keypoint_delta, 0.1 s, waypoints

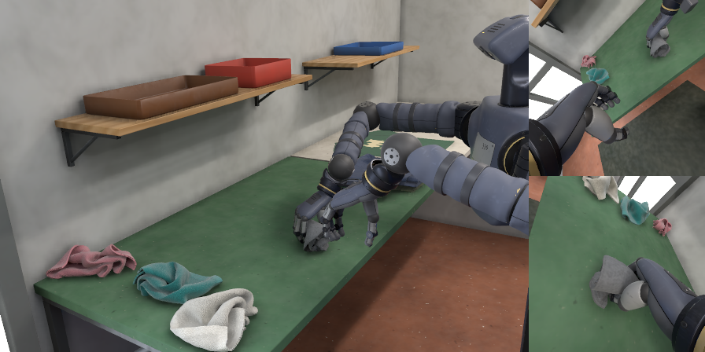R 102 631 1279, 0 100 0, -91 0 -41, 9, tips 16 38 123, 21 62 125, 4 61 125, -13 59 122, -28 59 109. L 158 454 932, 0 100 0, 77 0 -64, 52, tips 15 -13 124, 21 -80 125, 4 -80 125, -13 -81 122, -27 -83 109. Base. Camera 647, -2 32 95, 100 5 0

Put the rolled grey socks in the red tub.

R500477500492500497509500504t505537479i499477490m500489495r500498499l500500500 L501500501495500501501500495t500500500i500500500m500501500r500500500l500500500 B501500500
